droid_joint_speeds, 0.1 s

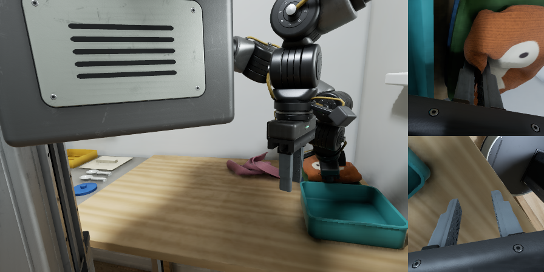R joints 96 -4 -109 125 -71 -6 97, 324 -20 192, 0 0 -100, -87 -50 0, 39. L joints 77 5 -118 68 -65 -38 119, 640 178 63, 50 34 -80, 47 67 58, 6. Torso joints 845. Base. Camera 38 -364 388, 31 92 -24, 94 -33 -5

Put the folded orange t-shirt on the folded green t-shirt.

[0.00, 0.00, 0.00, -0.01, 0.00, 0.00, 0.00, 0.65, 0.00, 0.00, -0.01, 0.00, 0.01, 0.00, 0.00, 0.95, 0.001, 0.000, 0.000, 0.00]
